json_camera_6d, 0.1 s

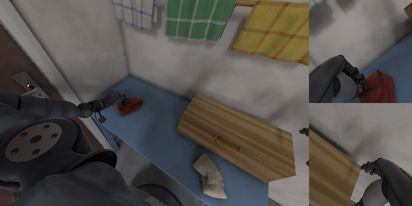R 470 132 356, 0 67 74, 57 -61 55, 96, tips 15 -12 123, 21 106 124, 4 106 125, -13 107 122, -28 104 102. L -178 -6 707, 43 20 88, -54 84 7, 0, tips 15 -39 125, 21 -52 126, 4 -50 126, -13 -47 122, -28 -49 109. Base. Head 35 48. Camera 586, 0 -67 -74
{"right": {"position": [0.470, 0.132, 0.356], "rotation": [-0.819, -0.426, 0.384, 0.573, -0.608, 0.549], "gripper": 0.096, "thumb": [0.015, -0.012, 0.123], "index": [0.021, 0.106, 0.124], "middle": [0.004, 0.106, 0.125], "ring": [-0.013, 0.107, 0.122], "little": [-0.028, 0.104, 0.102]}, "left": {"position": [-0.178, -0.006, 0.707], "rotation": [0.725, 0.508, -0.464, -0.541, 0.838, 0.073], "gripper": 0.000, "thumb": [0.015, -0.039, 0.125], "index": [0.021, -0.052, 0.126], "middle": [0.004, -0.050, 0.126], "ring": [-0.013, -0.047, 0.122], "little": [-0.028, -0.049, 0.109]}, "base": [0.000, 0.000, 0.000], "head": [0.611, 0.837]}

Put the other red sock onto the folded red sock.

{"right": {"position": [0.471, 0.132, 0.356], "rotation": [-0.819, -0.426, 0.384, 0.574, -0.608, 0.549], "gripper": 0.096, "thumb": [0.015, -0.012, 0.123], "index": [0.021, 0.106, 0.124], "middle": [0.004, 0.106, 0.125], "ring": [-0.013, 0.107, 0.122], "little": [-0.028, 0.104, 0.102]}, "left": {"position": [-0.178, -0.006, 0.708], "rotation": [0.725, 0.509, -0.463, -0.542, 0.837, 0.071], "gripper": 0.000, "thumb": [0.017, -0.062, 0.116], "index": [0.020, -0.039, 0.121], "middle": [0.005, -0.044, 0.123], "ring": [-0.013, -0.047, 0.122], "little": [-0.028, -0.050, 0.109]}, "base": [0.000, 0.000, 0.000], "head": [0.611, 0.837]}
